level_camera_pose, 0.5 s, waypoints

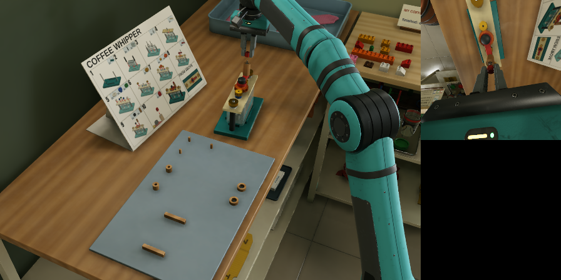R 119 766 1267, -2 100 -5, -95 0 32, 15. Camera 980, 0 67 75, 100 -1 0
R530691567498600495405500532015

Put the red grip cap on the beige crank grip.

R530692567498600495405500532000
